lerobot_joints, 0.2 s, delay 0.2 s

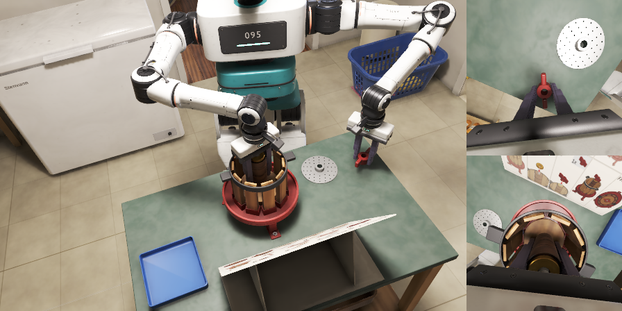R joints 94 12 -94 82 -86 88 37, 475 -9 158, 0 0 -100, 55 -84 0, 51. L joints 99 77 -124 125 -103 69 13, 328 343 38, 0 0 -100, -60 -80 0, 37. Torso joints 346. Base. Camera 1183 17 1035, -67 -9 -74, -1 99 -11
{"right_j1.pos": 93.7, "right_j2.pos": 11.7, "right_j3.pos": -93.8, "right_j4.pos": 82.4, "right_j5.pos": -85.8, "right_j6.pos": 87.6, "right_j7.pos": 37.2, "right_grip.pos": 40, "left_j1.pos": 98.8, "left_j2.pos": 77.3, "left_j3.pos": -123.9, "left_j4.pos": 124.9, "left_j5.pos": -103.4, "left_j6.pos": 68.6, "left_j7.pos": 12.7, "left_grip.pos": 29, "t1.pos": 346.2, "forward.pos": 0.0, "left.pos": 0.0, "turn_left.pos": 0.0}

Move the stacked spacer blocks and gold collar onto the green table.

{"right_j1.pos": 93.7, "right_j2.pos": 11.9, "right_j3.pos": -93.8, "right_j4.pos": 82.5, "right_j5.pos": -85.9, "right_j6.pos": 87.6, "right_j7.pos": 37.2, "right_grip.pos": 32, "left_j1.pos": 95.6, "left_j2.pos": 75.8, "left_j3.pos": -124.9, "left_j4.pos": 123.2, "left_j5.pos": -105.8, "left_j6.pos": 65.2, "left_j7.pos": 13.5, "left_grip.pos": 49, "t1.pos": 346.2, "forward.pos": 0.1, "left.pos": 0.0, "turn_left.pos": 0.0}
